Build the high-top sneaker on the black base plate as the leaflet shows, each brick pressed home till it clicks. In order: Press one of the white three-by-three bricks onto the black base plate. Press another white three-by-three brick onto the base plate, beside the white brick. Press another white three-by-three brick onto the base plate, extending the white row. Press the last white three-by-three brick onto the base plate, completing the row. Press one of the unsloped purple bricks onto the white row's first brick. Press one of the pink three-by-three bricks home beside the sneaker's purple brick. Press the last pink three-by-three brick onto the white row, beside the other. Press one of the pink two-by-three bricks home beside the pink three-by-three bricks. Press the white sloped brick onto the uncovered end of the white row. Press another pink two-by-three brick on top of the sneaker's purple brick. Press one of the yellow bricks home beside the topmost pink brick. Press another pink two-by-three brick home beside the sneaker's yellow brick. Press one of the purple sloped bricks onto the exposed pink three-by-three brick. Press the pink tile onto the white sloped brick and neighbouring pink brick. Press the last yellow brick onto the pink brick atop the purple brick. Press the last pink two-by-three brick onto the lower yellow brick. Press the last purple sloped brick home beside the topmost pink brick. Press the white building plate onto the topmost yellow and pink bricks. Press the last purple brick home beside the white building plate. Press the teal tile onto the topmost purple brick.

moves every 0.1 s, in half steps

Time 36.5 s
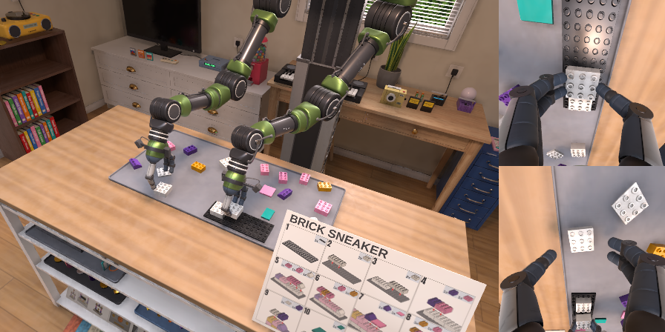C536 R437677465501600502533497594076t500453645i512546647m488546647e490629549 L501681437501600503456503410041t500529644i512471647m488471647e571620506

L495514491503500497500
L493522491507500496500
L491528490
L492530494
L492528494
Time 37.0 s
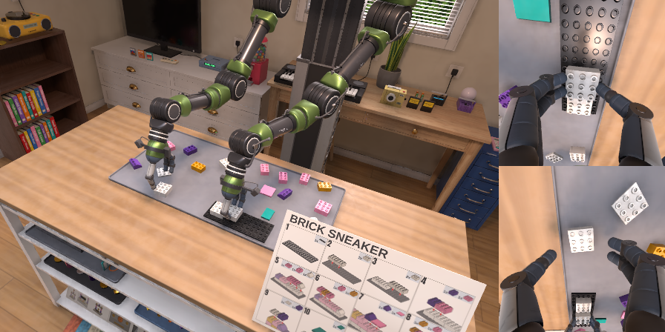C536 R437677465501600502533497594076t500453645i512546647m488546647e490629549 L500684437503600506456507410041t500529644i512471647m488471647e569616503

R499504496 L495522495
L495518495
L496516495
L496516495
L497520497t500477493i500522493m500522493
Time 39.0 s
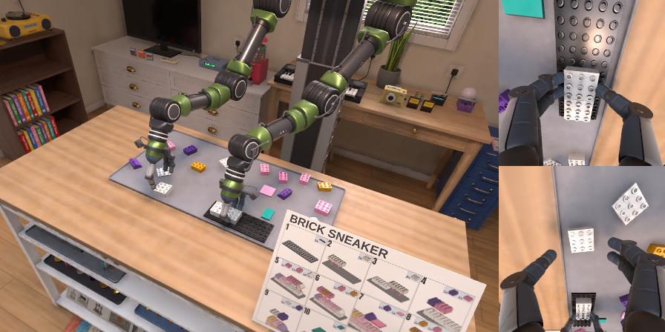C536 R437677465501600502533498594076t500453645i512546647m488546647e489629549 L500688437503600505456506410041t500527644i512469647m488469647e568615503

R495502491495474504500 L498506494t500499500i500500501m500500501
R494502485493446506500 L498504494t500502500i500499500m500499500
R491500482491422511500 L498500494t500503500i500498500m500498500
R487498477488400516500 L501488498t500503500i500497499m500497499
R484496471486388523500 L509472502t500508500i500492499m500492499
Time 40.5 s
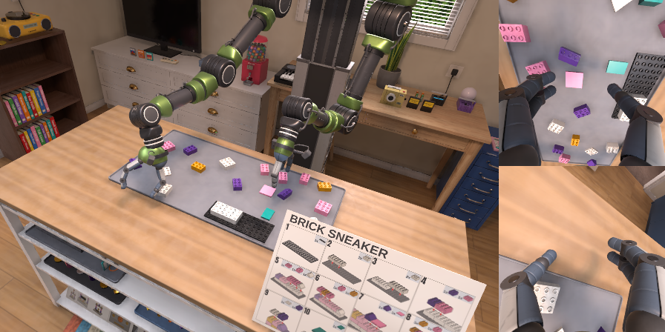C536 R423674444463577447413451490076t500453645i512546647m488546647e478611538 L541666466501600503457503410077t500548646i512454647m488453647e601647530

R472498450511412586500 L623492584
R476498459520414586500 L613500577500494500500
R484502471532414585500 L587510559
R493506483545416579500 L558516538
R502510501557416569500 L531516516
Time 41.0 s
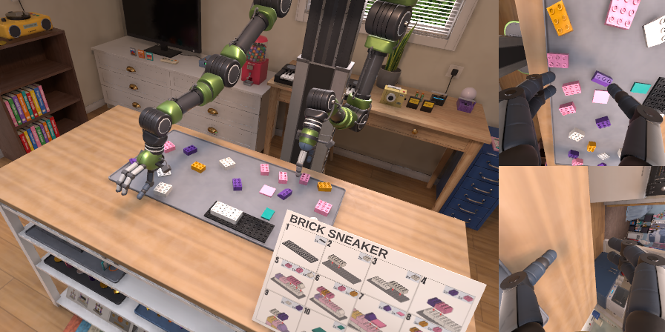C536 R421673439460564435477424439076t500453645i512546647m488546647e482609534 L560666480500600502460502409077t500548646i512454647m488453647e618653546

R511514516567418560500
R519516530574416548500 L504506499
R525516537578414541500
R529512544577410531500
R532512547577408522500
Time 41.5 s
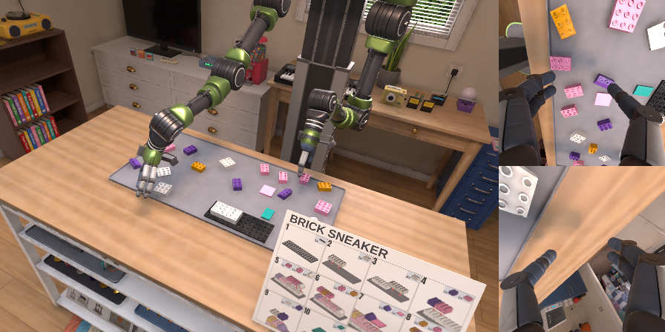C536 R425675447472581449539461416076t500453645i512546647m488546647e487611532 L561667480501600502460502409077t500548646i512454647m488453647e619653547

R533512551575404515500
R533512553572402507500
R535512552567406496500
R535514551561416487500
R529512544549438482500
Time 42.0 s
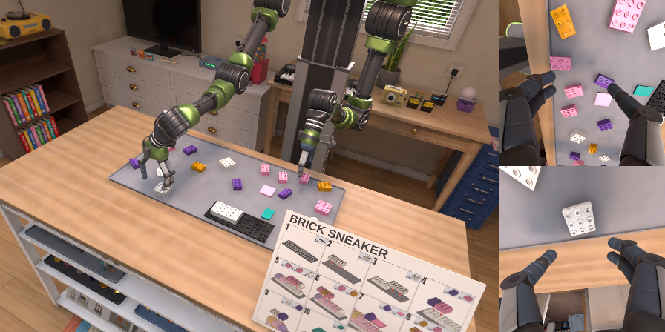C536 R434676461495599486590499457076t500453645i512546647m488546647e491616534 L561667480501600502460502409077t500548646i512454647m488453647e619653547

R522512533537462484500
R511510518522484488500
hold
R499504496
R498504494502500499500
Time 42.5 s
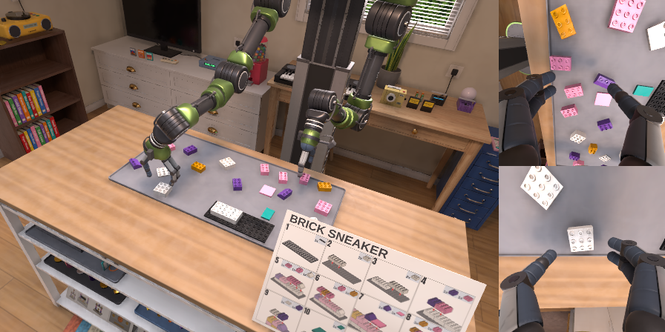C536 R437677465502600499594497467076t500453645i512546647m488546647e490615533 L561667480501600502460502409077t500548646i512454647m488453647e619653547

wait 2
R496506493
R496508493t500504500i500496500m500496500
R496518493t500505500i500495500m500495500
R496530493t500505500
R495542491t500505500i500495500m500495500
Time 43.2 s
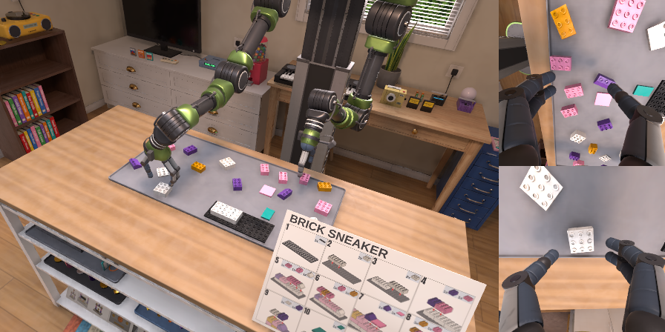C536 R437679465502600499594498467069t500457645i512542647m488542647e490614533 L561667480501600502460502409077t500548646i512454647m488453647e619653547

R493550490t500505500i500495500m500495500
R493552490t500503500i500498500m500498500
R495548489t500512498i500491499m500491499
R495538489t500504500i500497500m500497500
R495530489t500512498i500490499m500490499
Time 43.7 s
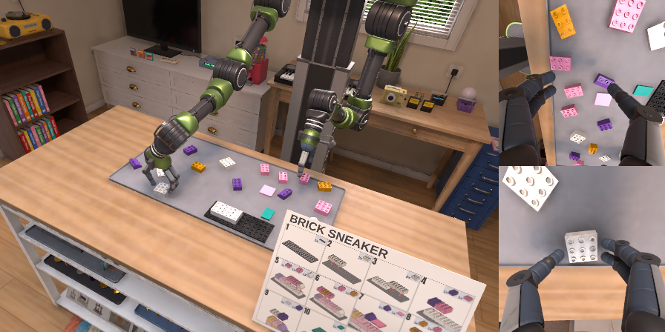C536 R437687465502600499594497467051t500467645i512535646m488535646e489611531 L561667480501600502460502409077t500548646i512454647m488453647e619653547

R495520489t500495501i500502500m500502500
Rt500495501
R495510489t500492501
Rt500497500
Rt500499500
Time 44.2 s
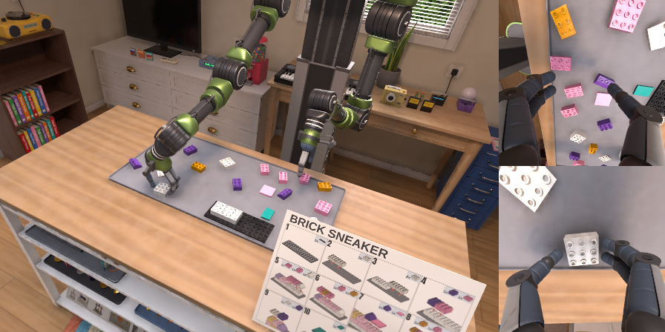C536 R437689465502600499594498467057t500462645i512536646m488536646e489610530 L561667480501600502460502409077t500548646i512454647m488453647e619653547

hold
Rt500508500i500492500m500492500
Rt500512500i500488500m500488500
Rt500512500
Rt500503500i500498500m500498500
Rt500511497i500493498m500493498
Rt500521493i500485496m500485496
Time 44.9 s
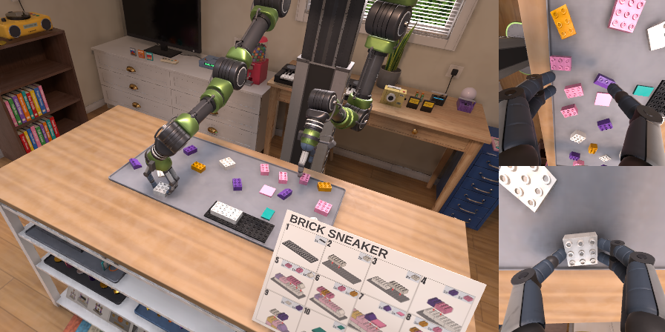C536 R437689465502600499594498467045t500469646i512530647m488530647e489610530 L561667480501600502460502409077t500548646i512454647m488453647e619653547

Rt500525490i500481494m500481494
Rt500524491
Rt500525491i500478494m500478494
Rt500524492
R499498488500498500500
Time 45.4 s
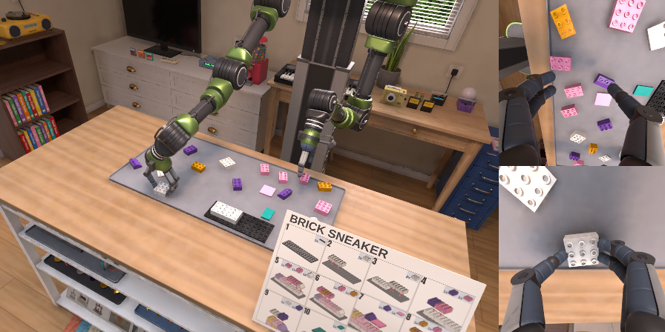C536 R437689465502600499594498467041t500471644i512530646m488530646e489610530 L561667480501600502460502409077t500548646i512454647m488453647e619653547

R503484487500494500500
R525464479500482500500
R559450467500466500500
R595446453500446500500
R623452441502432499500
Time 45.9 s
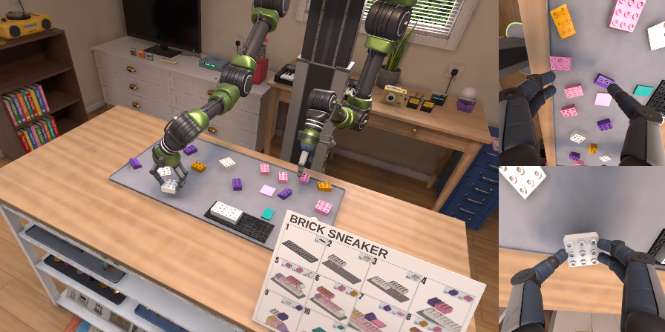C536 R448679460502600499599497488041t500471644i512530646m488530646e495618534 L561667480501600502460502409077t500548646i512454647m488453647e619653547

R638462435502422499500
R644474429502418499500
R648484428499416498500
R648490428499416498500
R648496428499416498500
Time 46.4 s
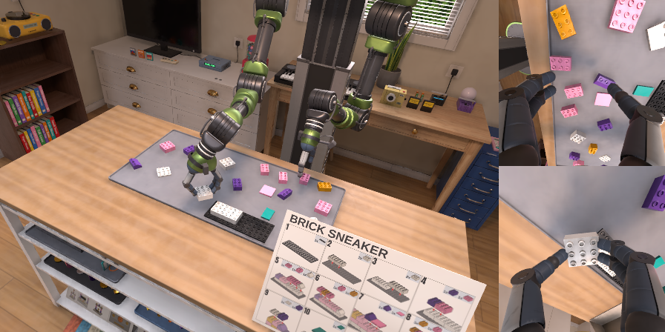C536 R478674447502600502589497546041t500471644i512530646m488530646e509624535 L561667480501600502460502409077t500548646i512454647m488453647e619653547

R648500428499416498500
R644508429499418498500
R637514431499422498500
R614522441499436498500
R581528457499454498500
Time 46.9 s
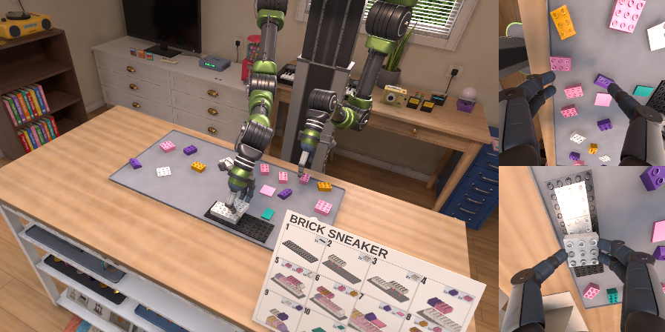C536 R505675435501600503555496584041t500471644i512530646m488530646e519621531 L561667480501600502460502409077t500548646i512454647m488453647e619653547

R548530472498472499500
R520532484
R506528490
R498524492
R498518494
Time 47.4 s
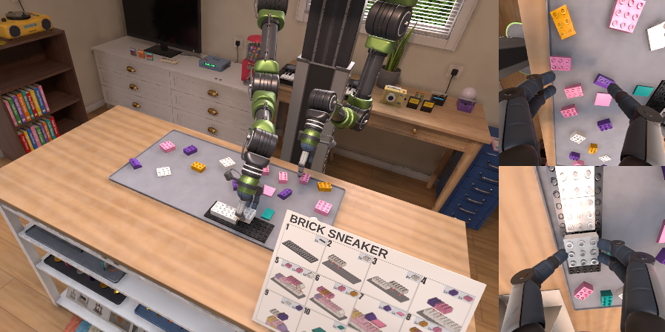C536 R511680432501600503544497590041t500471644i512530646m488530646e521620529 L561667480501600502460502409077t500548646i512454647m488453647e619653547

hold
hold
hold
hold
R498516492504502499500
R500526492506502500500
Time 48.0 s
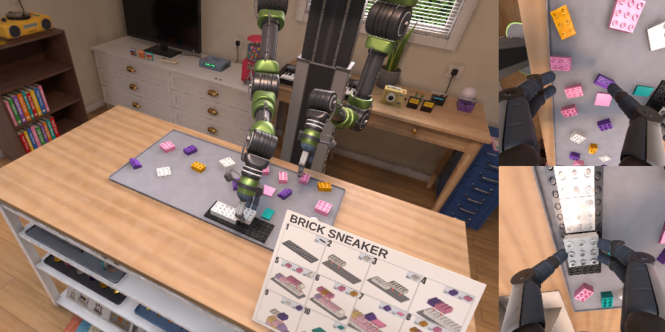C536 R511681432502600503545496589041t500471644i512530646m488530646e521620529 L561667480501600502460502409077t500548646i512454647m488453647e619653547

R498532492
R498532492
R496528495
R496522493
R496518493
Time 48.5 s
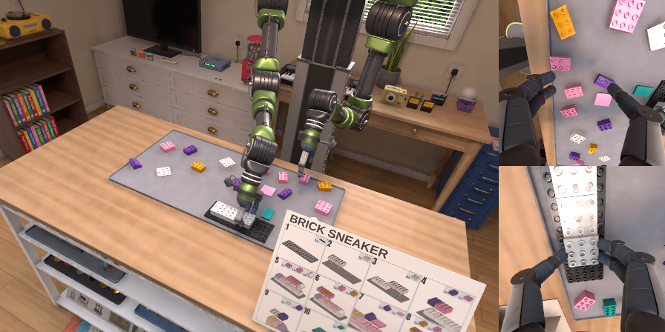C536 R511686432501600505545495589041t500471644i512530646m488530646e521617527 L561667480501600502460502409077t500548646i512454647m488453647e619653547

R496518493
R498516494
R499518496
R497524490
R496534487501500498500
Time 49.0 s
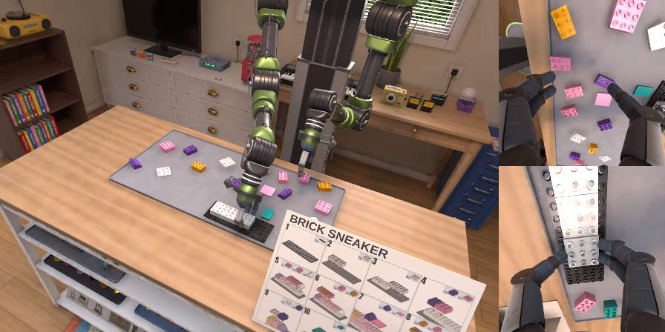C536 R511687432501600505545495589041t500472644i512530646m488530646e521617526 L561667480501600502460502409077t500548646i512454647m488453647e619653547

R497540488
R497546490
R498544492500500500500
R500538494499500502500
R501524496
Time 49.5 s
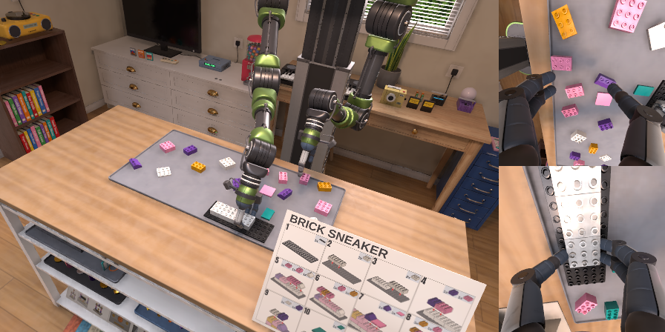C536 R511688431501600504545496589041t500473643i512531646m488531646e521614524 L561667481501600502460502409077t500548646i512454647m488453647e619653547

R499508496
R499506496502500499500
hold
hold
R500508494
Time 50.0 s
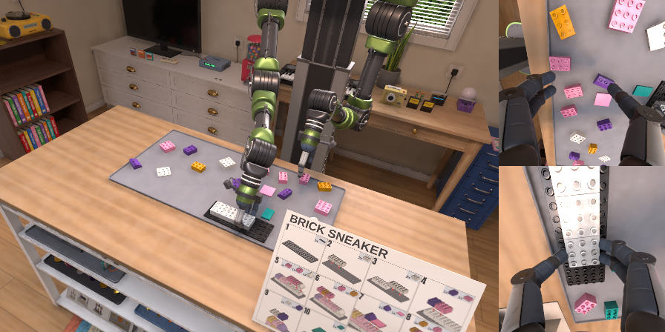C536 R511688432501600505545495589041t500473644i512531646m488531646e521617526 L561667480501600502460502409077t500548646i512454647m488453647e619653547

hold
Rt500524492i500479495m500479495
Rt500513497i500489498m500489498
Rt500501500i500499500m500499500
R500506494t500498500i500501500m500501500
R498504494t500497500i500503500m500503500
R496496495500506500500t500497500i500504500m500504500
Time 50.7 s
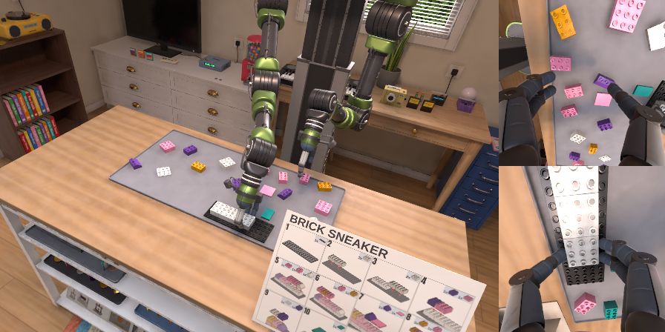C536 R511687432501600505545495589047t500469644i512533647m488533647e521617527 L561667480501600502460502409077t500548646i512454647m488453647e619653547

R493484498496514501500t500492500i500508500m500508500
R483470507492536500500t500482501i500513500m500513500
R472460518487564499500t500485501
R462460527484590496500
R453462534479608493500
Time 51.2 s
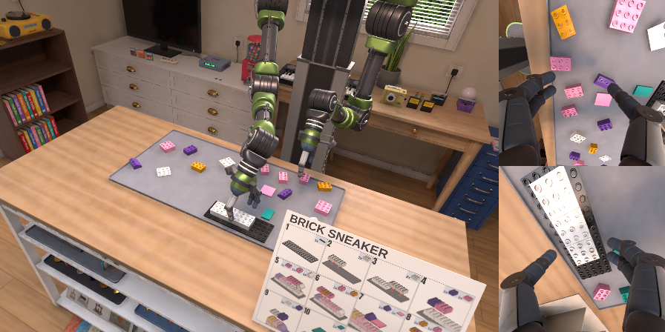C536 R507680435503600496575500566076t500453645i512545647m488545647e521623532 L561667480501600502460502409077t500548646i512454647m488453647e619653547

R449468535477618492500
R446474536474624489500
R446478536471624485500
R445480534467622480500
R445484534466620476500
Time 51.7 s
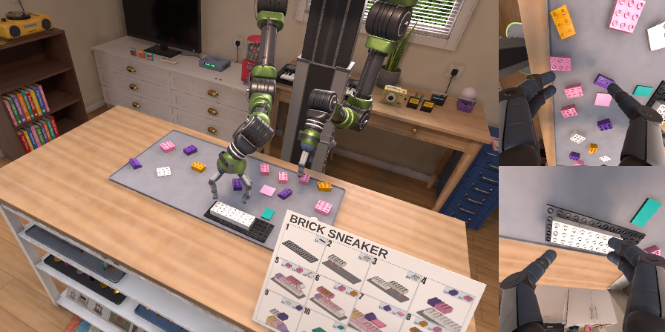C536 R497674442501597475600497493077t500452645i512546647m488546647e520629538 L561667480501600502460502409077t500548646i512454647m488453647e619653547

R445486532463620471500
R443490533462618467500
R442490531459614464500
R443492533456610460500
R442490531452608455500
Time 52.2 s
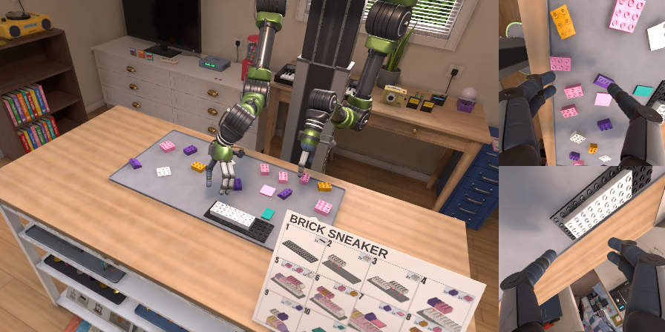C536 R485670450490585448552460425077t500452645i512546647m488546647e515634545 L561667480501600502460502409077t500548646i512454647m488453647e619653547

R443492533453606451500
R443490534452604445500
R442490539457602441500 L490500501500502500500
R443490543462602436500 L479494506500506500500
R445490548469602432500 L451492518500514500500
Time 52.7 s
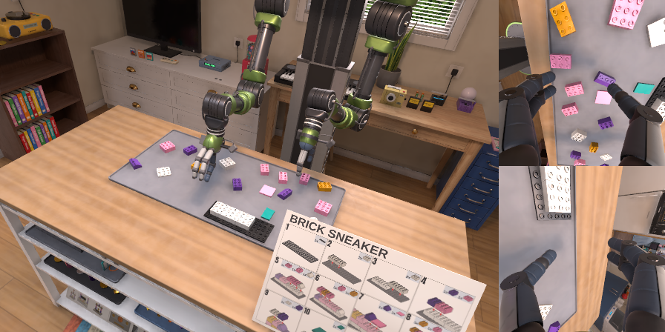C536 R473667458476572435471431434077t500452645i512546647m488546647e509640556 L559666481501600502458502409077t500548646i512454647m488453647e618653547

R447494554478602429500 L415494532499524498500
R450494559486602427500 L380502546502532499500
R451496563494600425500 L356510557502538499500
R454496565498602426500 L345518562502538499500
R456498566503604429500 L342522565501538502500
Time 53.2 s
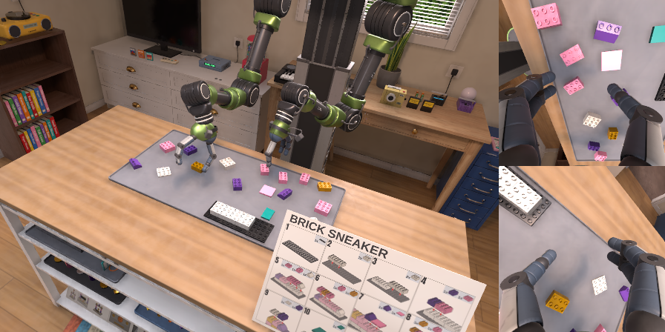C536 R463665471472581449409460487077t500452645i512546647m488546647e503643564 L534667492503600502438503422077t500548646i512454647m488453647e608651542

R460498565506606432500 L342526565501536502500
R462498565508608438500 L342530565501534502500
R461498563509612442500 L347536561501530502500
R461498563508614446500 L354540557501526502500
R463500560509614452500 L380542548501520502500
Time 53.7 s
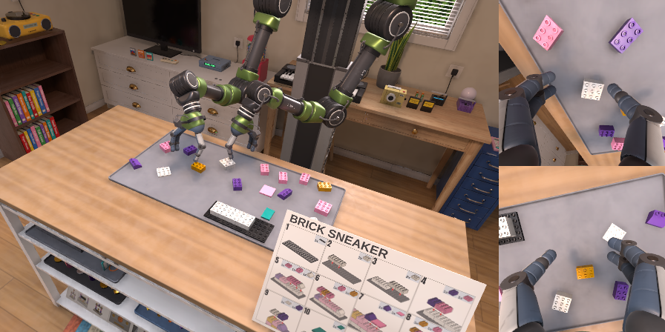C536 R454664486480594474420499560077t500452645i512546647m488546647e501644570 L502673505503600502422504438077t500548646i512454647m488453647e591646540

R466502557509610458500 L414540534501514502500
R472502547507594467500 L449534518501508504500
R480504534506570478500 L476522504501504504500
R489502520505544486500
hold
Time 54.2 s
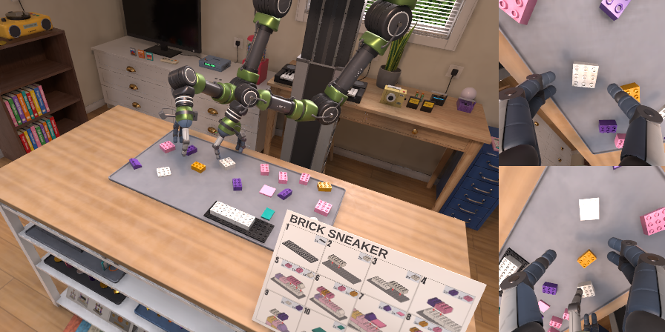C536 R450664495488599487465508593077t500452645i512546647m488546647e501646574 L493678509502600502419503442077t500548646i512454647m488453647e585643540

R498504501501510498500
hold
R499504496
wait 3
L501502498
R501502498
hold
hold
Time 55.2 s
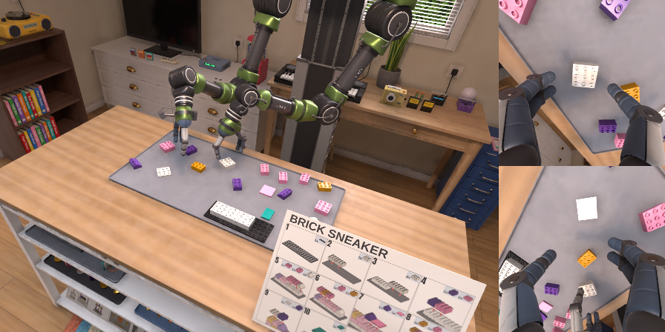C536 R450664495489599488467508594077t500452645i512546647m488546647e501646574 L493677509502600502419503442077t500548646i512454647m488453647e585643540

hold
L498514499t500497500i500504500m500504500
L495524497t500490500i500505500m500505500
L493538498499502498500i500505500m500505500
L493544496t500496500i500505500m500505500
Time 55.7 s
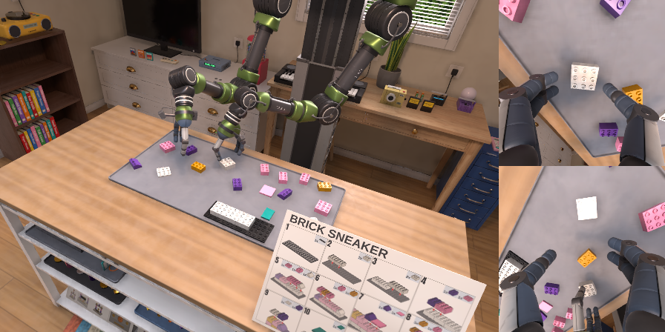C536 R450664495489599488467508594077t500452645i512546647m488546647e501646574 L492681509502600502419503442065t500540646i512458647m488458647e585643540

L495546497t500497500i500505500m500505500
L497542497i500501500m500501500
L499538498t500492499i500504500m500504500
L501534498t500499500i500502500m500502500
L501528498t500494499i500505500m500505500
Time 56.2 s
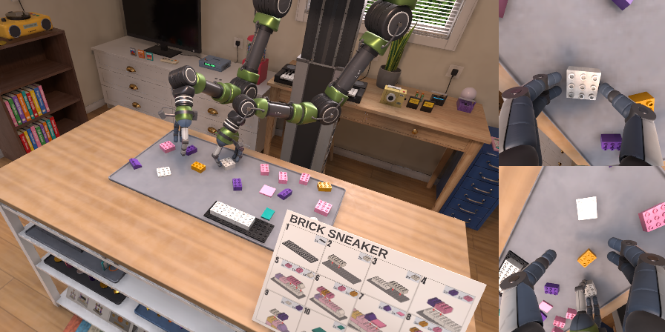C536 R450664495489599488467508594077t500452645i512546647m488546647e501646574 L492689509503600501418503442056t500535646i512462647m488462647e585644541

L501524496t500503500i500501500m500501500
L499518496
hold
hold
Lt500504500
L499506498500500500500t500505501
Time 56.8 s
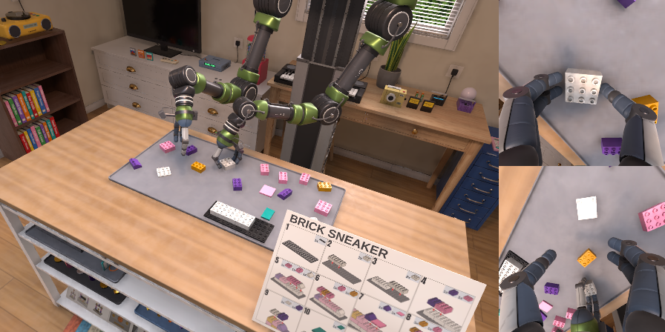C536 R450664496489599488467508594077t500452645i512546647m488546647e501646574 L492691509502600501418503442055t500535645i512463647m488463647e586644541

hold
Lt500506501
L499502496
L499492496
L499488496t500505500
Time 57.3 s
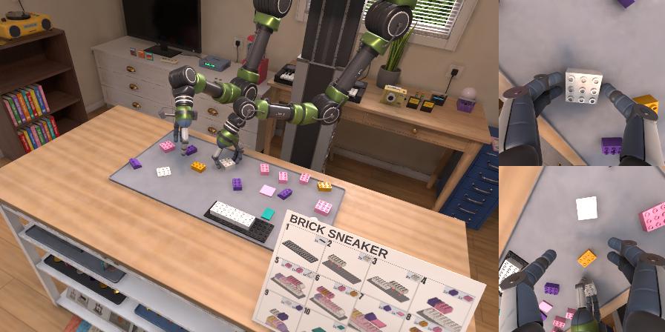C536 R450664496489599488467508594077t500452645i512546647m488546647e501646574 L492690509502600501418502442058t500538646i512463647m488463647e586644541

L499488496t500501500
L501496498t500498500
Lt500497500
hold
hold
